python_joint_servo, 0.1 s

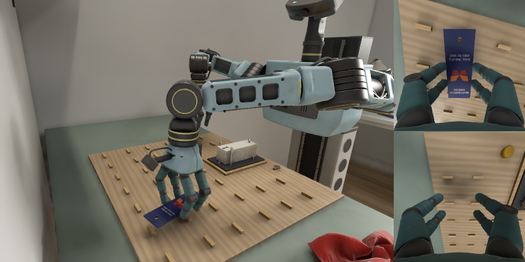R joints 136 74 -127 135 -76 88 145, 345 -256 101, 0 0 -100, -2 100 0, 56, tips 19 -36 131, 19 36 131, -19 36 131, -19 -35 131. L joints 100 11 -113 44 -69 81 -47, 628 134 56, 4 1 -100, 22 -97 0, 44, tips 19 30 131, 19 -30 131, -19 -30 131, -19 30 131. Torso joints 581. Base. Camera 837 515 357, -51 -80 -31, -85 53 3
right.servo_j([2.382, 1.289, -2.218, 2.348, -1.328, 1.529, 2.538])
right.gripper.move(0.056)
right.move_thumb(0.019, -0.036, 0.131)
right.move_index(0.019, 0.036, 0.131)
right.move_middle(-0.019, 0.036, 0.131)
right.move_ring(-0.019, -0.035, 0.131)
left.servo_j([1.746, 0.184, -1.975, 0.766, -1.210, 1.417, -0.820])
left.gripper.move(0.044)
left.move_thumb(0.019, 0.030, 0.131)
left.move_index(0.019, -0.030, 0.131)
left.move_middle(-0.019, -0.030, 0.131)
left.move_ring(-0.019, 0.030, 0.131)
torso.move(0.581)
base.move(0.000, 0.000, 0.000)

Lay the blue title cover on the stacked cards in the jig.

right.servo_j([2.381, 1.290, -2.219, 2.348, -1.331, 1.527, 2.538])
right.move_thumb(0.019, -0.035, 0.131)
right.move_ring(-0.019, -0.036, 0.131)
left.servo_j([1.901, 0.279, -2.049, 1.147, -1.153, 1.364, -0.079])
left.gripper.move(0.029)
left.move_thumb(0.019, 0.026, 0.130)
left.move_index(0.019, -0.022, 0.129)
left.move_middle(-0.019, -0.024, 0.130)
left.move_ring(-0.019, 0.023, 0.130)
